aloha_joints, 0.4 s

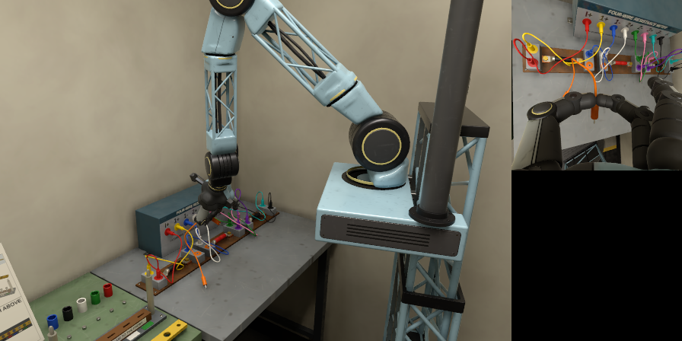R joints -9 41 -10 137 52 -26 59, 569 -123 240, 32 -43 -84, -37 -87 31, 0, tips 0 -13 159, 30 96 176, 0 7 162, -30 95 176. Torso joints 741. Base. Camera 78 1042 832, 26 -91 -32, -96 -28 1
[-0.149, 0.718, -0.167, 2.388, 0.910, -0.454, 1.021, 0.00, 0.000, -0.013, 0.159, 0.030, 0.096, 0.176, 0.000, 0.007, 0.162, -0.030, 0.095, 0.176, 0.741, 0.000, 0.000, 0.000]

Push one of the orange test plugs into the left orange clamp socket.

[-0.140, 0.934, -0.121, 2.414, 0.670, -0.969, 1.451, 0.00, 0.000, 0.009, 0.143, 0.030, 0.096, 0.175, 0.000, -0.027, 0.133, -0.030, 0.095, 0.176, 0.741, 0.000, 0.000, 0.000]
